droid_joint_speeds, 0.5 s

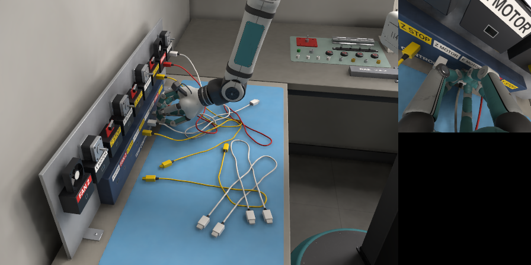R joints 25 76 90 -7 -50 114, 714 -283 54, 85 -30 -44, -46 -82 -33, 8, tips 0 -11 142, 6 -2 138, 7 8 141, -2 15 143, -12 -12 143. Torso joints 896. Camera 723 708 688, -10 -80 -59, -99 14 -1

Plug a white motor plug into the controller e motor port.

[-0.01, 0.03, -0.08, 0.00, 0.05, 0.01, 0.80, 0.000, 0.029, -0.032, -0.035, 0.012, -0.047, -0.021, -0.029, -0.050, 0.021, -0.028, -0.054, 0.034, 0.015, -0.052, 0.000]
